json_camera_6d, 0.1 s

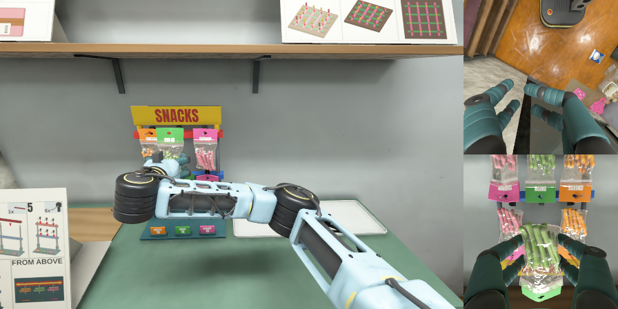R -167 23 536, -3 -22 98, -100 1 -3, 43, tips 18 -30 131, 19 30 132, -19 28 131, -19 -28 131. L -571 384 -24, 6 94 34, 55 25 -80, 18, tips 19 -15 116, 19 -49 131, -19 -43 131, -19 -7 118. Base. Head -34 24. Camera 549, 0 -91 -41
{"right": {"position": [-0.167, 0.023, 0.536], "rotation": [0.004, 0.977, 0.215, -0.999, 0.011, -0.031], "gripper": 0.043, "thumb": [0.018, -0.030, 0.131], "index": [0.019, 0.030, 0.132], "middle": [-0.019, 0.028, 0.131], "ring": [-0.019, -0.028, 0.131]}, "left": {"position": [-0.571, 0.384, -0.024], "rotation": [0.834, -0.234, 0.499, 0.548, 0.253, -0.797], "gripper": 0.018, "thumb": [0.019, -0.015, 0.116], "index": [0.019, -0.049, 0.131], "middle": [-0.019, -0.043, 0.131], "ring": [-0.019, -0.007, 0.118]}, "base": [0.000, 0.000, 0.000], "head": [-0.594, 0.420]}

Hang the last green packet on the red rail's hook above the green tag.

{"right": {"position": [-0.167, 0.022, 0.557], "rotation": [0.004, 0.976, 0.216, -0.999, 0.011, -0.033], "gripper": 0.041, "thumb": [0.018, -0.029, 0.131], "index": [0.019, 0.029, 0.132], "middle": [-0.019, 0.028, 0.131], "ring": [-0.019, -0.028, 0.131]}, "left": {"position": [-0.571, 0.384, -0.024], "rotation": [0.835, -0.234, 0.499, 0.548, 0.253, -0.798], "gripper": 0.018, "thumb": [0.019, -0.014, 0.116], "index": [0.019, -0.048, 0.132], "middle": [-0.019, -0.043, 0.132], "ring": [-0.019, -0.007, 0.118]}, "base": [0.000, 0.000, 0.000], "head": [-0.592, 0.421]}
